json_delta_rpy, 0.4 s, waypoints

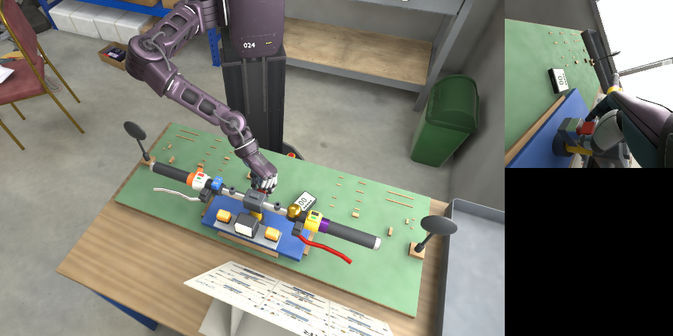R 588 -60 973, 39 -20 -90, 51 86 3, 12, tips 10 23 104, 12 57 105, 5 38 52, -9 35 47, -18 35 43. Base. Camera 1063 -110 1725, -59 4 -80, 12 99 -5

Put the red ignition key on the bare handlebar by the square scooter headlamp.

{"arm": {"position": {"x": 0.4, "y": -0.2, "z": -1.8}, "rotation": {"roll": 0.0, "pitch": 0.1, "yaw": 0.0}, "grip": 0.27, "thumb": {"thumb_x": 2.0, "thumb_y": -7.4, "thumb_z": 0.0}, "index": {"index_x": 0.0, "index_y": 5.4, "index_z": 0.0}, "middle": {"middle_x": 0.0, "middle_y": -1.7, "middle_z": 6.9}, "ring": {"ring_x": 0.0, "ring_y": -1.4, "ring_z": 4.7}, "little": {"little_x": 0.0, "little_y": -1.7, "little_z": 3.7}}}
